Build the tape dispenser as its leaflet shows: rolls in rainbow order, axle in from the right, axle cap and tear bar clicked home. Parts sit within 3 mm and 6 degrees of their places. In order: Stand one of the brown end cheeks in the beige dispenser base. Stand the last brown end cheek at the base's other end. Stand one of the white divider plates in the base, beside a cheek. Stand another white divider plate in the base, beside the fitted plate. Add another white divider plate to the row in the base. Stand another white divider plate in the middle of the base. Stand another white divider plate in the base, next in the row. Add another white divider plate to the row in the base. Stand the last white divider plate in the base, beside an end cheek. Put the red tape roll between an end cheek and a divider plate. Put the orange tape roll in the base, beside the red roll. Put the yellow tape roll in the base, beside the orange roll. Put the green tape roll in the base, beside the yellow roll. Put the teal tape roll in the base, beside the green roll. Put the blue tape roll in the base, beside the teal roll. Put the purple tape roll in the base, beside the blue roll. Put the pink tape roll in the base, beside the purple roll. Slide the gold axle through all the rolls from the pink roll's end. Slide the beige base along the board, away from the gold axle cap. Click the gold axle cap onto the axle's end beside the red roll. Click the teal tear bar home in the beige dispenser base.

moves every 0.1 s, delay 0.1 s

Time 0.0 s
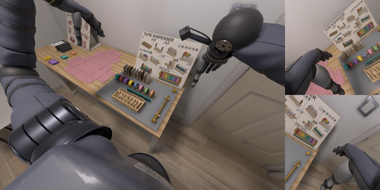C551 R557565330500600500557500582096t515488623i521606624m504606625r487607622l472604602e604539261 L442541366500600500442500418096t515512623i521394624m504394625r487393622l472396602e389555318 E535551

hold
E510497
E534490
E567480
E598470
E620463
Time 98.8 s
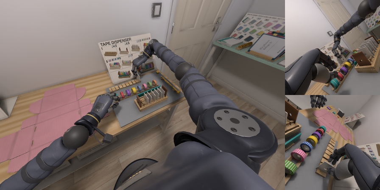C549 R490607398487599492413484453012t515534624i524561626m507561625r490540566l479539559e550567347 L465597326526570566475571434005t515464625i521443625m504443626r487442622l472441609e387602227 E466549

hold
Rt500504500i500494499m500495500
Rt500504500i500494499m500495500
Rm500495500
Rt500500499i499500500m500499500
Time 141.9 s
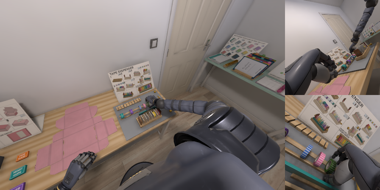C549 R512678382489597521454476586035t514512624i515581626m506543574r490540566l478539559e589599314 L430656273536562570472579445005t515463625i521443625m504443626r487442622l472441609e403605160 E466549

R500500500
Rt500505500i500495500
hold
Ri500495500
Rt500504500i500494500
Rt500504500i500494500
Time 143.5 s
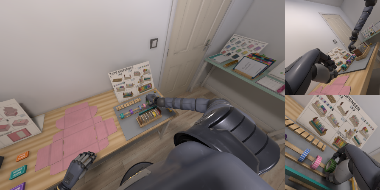C549 R512671381489597521454476586025t515518624i515572625m506543569r490540561l479540555e592595315 L430656273536562570472579445005t515463625i521443625m504443626r487442622l472441609e403605160 E466549

R497470465504500492500i502488498m500500497r500501497l500501498
R497481455505500491500
R499488453505500491500t501512498m500500497r500501498l500501498
R503493457504501493500
R507497463502501495500
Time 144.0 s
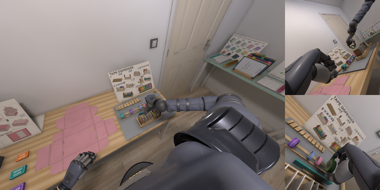C549 R511655360503596529451476584024t514518624i516572625m506544564r490541557l478541552e598588314 L430656273536562570472579445005t515463625i521443625m504443626r487442622l472441609e403605160 E466549

R510501470501500497500m500501499r500501499l500501499
R511503476
R508503484
R503501493t502512498m500501500r499502499
hold
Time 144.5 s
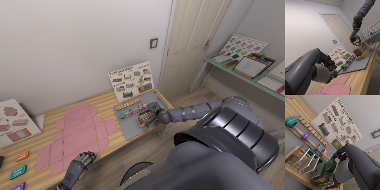C549 R516656347506595531451476584025t514518624i516572625m506544563r490542556l478542551e601587311 L430656273536562570472579445005t515463625i521443625m504443626r487442622l472441609e403605160 E466549

hold
hold
R499502500500501500500
R499503500500502499500
R499503500
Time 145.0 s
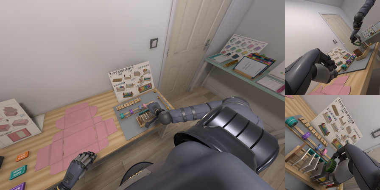C549 R516656347507595531452476584025t515518624i516572625m506545563r490543556l478542550e601589310 L430656273536562570472579445005t515463625i521443625m504443626r487442622l472441609e403605160 E466549

R499503500
R497502499
R496501498
R498502498499501503500
R501503500497501506500
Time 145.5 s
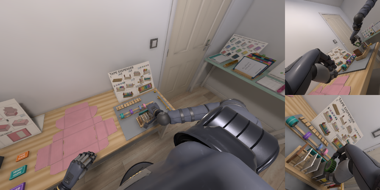C549 R514657347508595531452477585025t515518624i516572625m506545563r490543556l478542550e600591310 L430656273536562570472579445005t515463625i521443625m504443626r487442622l472441609e403605160 E466549

R504504502496500507500e506487503
R504505502496500507500e506487503
R503504502497500507500
R502502501
hold
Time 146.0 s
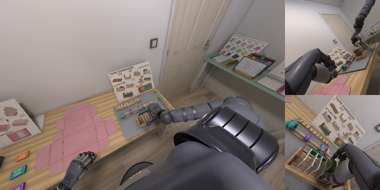C549 R515660347496597525456476586025t515518624i516572625m506545563r490543556l478542550e603585310 L430656273536562570472579445005t515463625i521443625m504443626r487442622l472441609e403605160 E466549

hold
R500501500499500501500
R502507501498499504500
R504513502497498506500
R503517502498499504500
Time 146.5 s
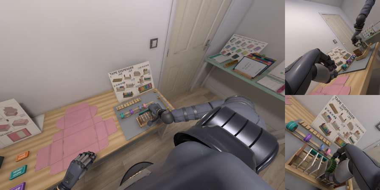C549 R516662347491597523456476586025t515518624i516572625m506545563r490543556l478542550e604584310 L430656273536562570472579445005t515463625i521443625m504443626r487442622l472441609e403605160 E466549

R501518501
R500516499
R500513499t500509499i500491499
R500508500t500503500i500497500
Rt500499500i500501500
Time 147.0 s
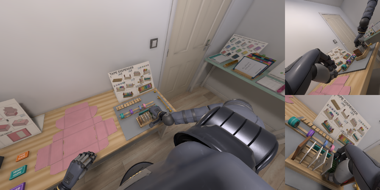C549 R516670348489597521456476587025t515518624i515572626m506545563r490543556l478542550e603589308 L430656273536562570472579445005t515463625i521443625m504443626r487442622l472441609e403605160 E466549

Rt500498500i501502500
Rt500497500i500503500
Rt500496500i500504500
Rt500495500i500507500m500498504r500498504l500498504
Rt500497500m500499505l500499503
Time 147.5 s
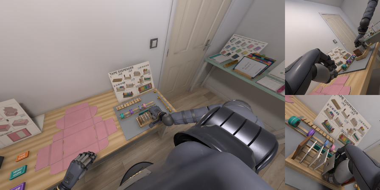C549 R516670348489597522456476586031t515515625i515576626m506545563r490543556l478542550e602589308 L430656273536562570472579445005t515463625i521443625m504443626r487442622l472441609e403605160 E466549

Rt500499500m500499510r500498507l501498506
Rr500500504l501499502
Rm500500507r500500504l500500502
Rm500501508l500500502
Rm499501509r500500502
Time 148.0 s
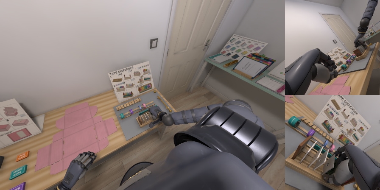C549 R516670348489597522456476586035t515512625i515581626m507543571r490541563l478540556e602589308 L430656273536562570472579445005t515463625i521443625m504443626r487442622l472441609e403605161 E466549

Rm499502509r500500502
Rm499502509l501500502
Rr500499501
Rm500501506
R501498501m500501506
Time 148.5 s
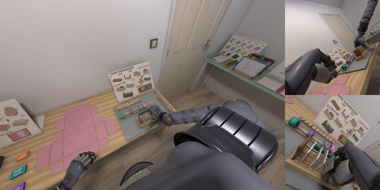C549 R516669348489597522456475586036t515512625i516582626m506544576r490541566l479539559e603589308 L430656273536562570472579445005t515463625i521443625m504443626r487442622l472441609e403605161 E466549

R501487501m500501505
R500476502m500500504
R499469501m500499495
R492470499m500499494
R483474499
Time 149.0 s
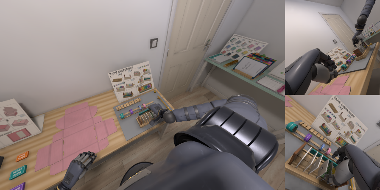C549 R516658348489597522456476587036t515512625i516582626m506544579r490540566l479539559e604581311 L430656273536562570472579445005t515463625i521443625m504443626r487442622l472441609e403605160 E466549

R470484500m500500497e486518506
R456496500500499500500
R448502499
R446503498
R446503498
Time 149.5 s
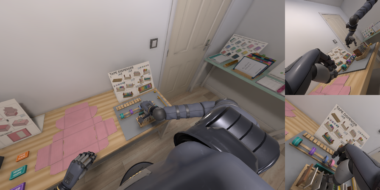C549 R494654347489597521455476586036t515512625i516582626m506544574r490540566l479539559e588601312 L430656273536562570472579445005t515463625i521443625m504443626r487442622l472441609e403605160 E466549

R447503498500499500500e451533504
R448505499e450527505
R448507500e449524502
R452515503e453519498
R460527507e460514496
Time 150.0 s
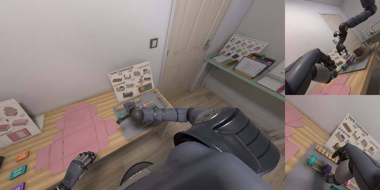C549 R468656347489597521454476586036t515512625i516582626m506544574r490540566l479539559e566614314 L430655273536562570472579445005t515463625i521443625m504443626r487442622l472441609e403605160 E466549

R473535509
R487538508
R497533506
R501528503
R502518500
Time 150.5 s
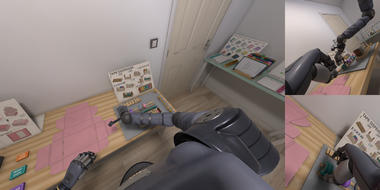C549 R454675351489597521454476586036t515512625i516582626m506544574r490540566l479539559e551621310 L430656273536562570472579445005t515463625i521443625m504443626r487442622l472441609e403605160 E466549

R502508499
hold
hold
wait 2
Rt500505500i500496500
hold
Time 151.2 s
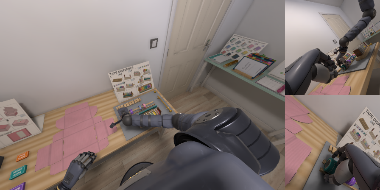C549 R455678351489597521455476586035t515512625i516582626m506544574r490540566l479539559e551621309 L430656273536562570472579445005t515463625i521443625m504443626r487442622l472441609e403605160 E466549

Ri500495500
Rt500504500i500494500
Rt500504500i500494500
Rt500504500i500494500
Rt500501499i500497499
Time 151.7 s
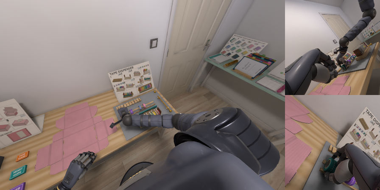C549 R455678351489597521455476586026t515518625i516575626m506544574r490540566l479539559e551621309 L430656273536562570472579445005t515463625i521443625m504443626r487442622l472441609e403605160 E466549

Rt500506499i500493498m500500499r500500499l500500499
Rt501510498i501489497m500500497r500500497l500500497
Rt501512498i501489498l501500497
R500497500t501512498i501489498m500500497r500500497
R500486500m500500497r500500497l501501498
